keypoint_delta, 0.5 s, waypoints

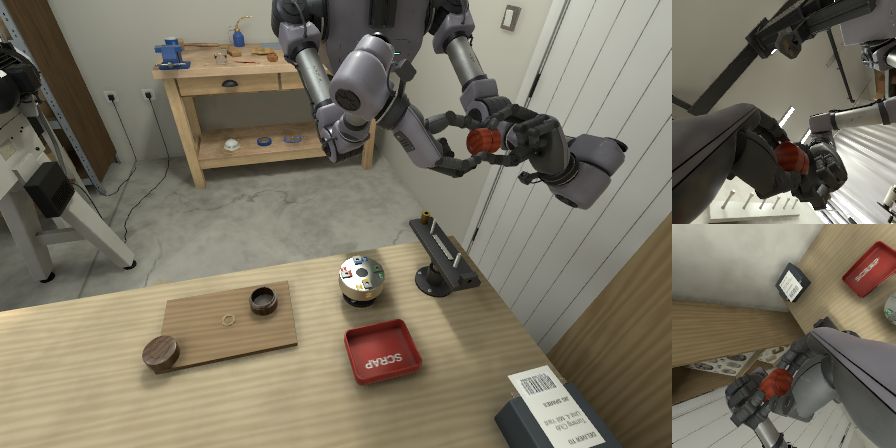R 241 249 515, 97 3 23, 12 80 -59, 36, tips 14 22 124, 23 72 125, 5 73 125, -12 43 55, -28 41 50. L 271 252 523, -96 -1 -28, 10 92 -38, 36, tips 16 -21 124, 23 -73 126, 5 -71 125, -12 -43 56, -28 -40 51. Base. Camera 600, 1 65 76, 100 -2 0

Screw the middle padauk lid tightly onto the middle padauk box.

R500499499501512491498488509t506530491i499484496m500485495r500500500l500500500 L500501499501505500499497502t500501500i500499500m500499500r500500500l500501500 B500500500
